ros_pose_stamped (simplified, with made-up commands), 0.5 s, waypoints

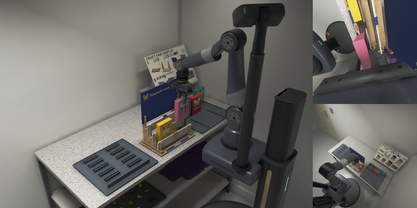R 422 21 1057, 0 0 -100, 100 -1 0, 27. Base. Camera -543 1163 1821, 64 -62 -46, -70 -71 -2
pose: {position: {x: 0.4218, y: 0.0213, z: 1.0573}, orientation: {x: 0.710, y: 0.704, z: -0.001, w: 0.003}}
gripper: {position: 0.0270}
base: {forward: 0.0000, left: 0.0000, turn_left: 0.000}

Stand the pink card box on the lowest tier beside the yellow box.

pose: {position: {x: 0.4210, y: 0.0326, z: 1.0496}, orientation: {x: 0.710, y: 0.704, z: 0.000, w: 0.001}}
gripper: {position: 0.0009}
base: {forward: 0.0000, left: -0.0001, turn_left: 0.000}
